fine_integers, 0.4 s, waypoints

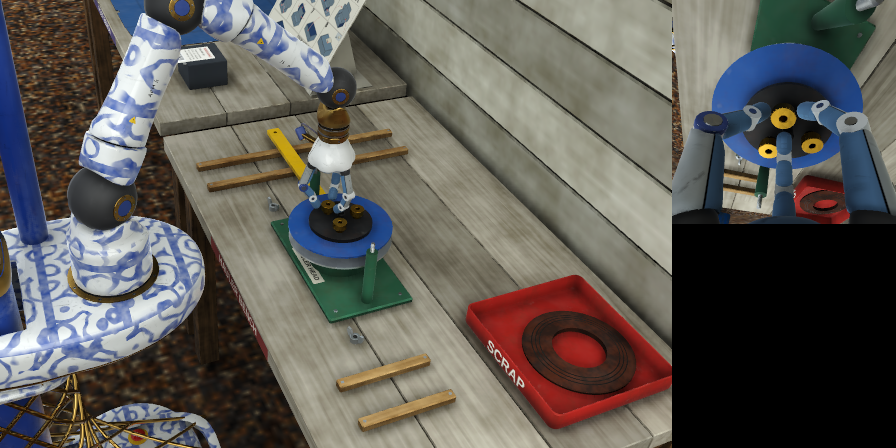R 495 41 142, 0 0 -100, 99 -16 0, 33, tips 0 -24 146, 21 12 147, -21 13 147. Base. Camera -40 -1127 1063, 34 72 -61, 92 -39 6
49475,4106,14230,23876,20391,-16,3319,0,-2445,14647,2121,1218,14690,-2143,1263,14660,0,0,0

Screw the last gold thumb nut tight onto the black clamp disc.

49494,4068,14211,11687,29128,-18,3311,0,-2425,14643,2103,1223,14684,-2151,1274,14655,6,-5,0
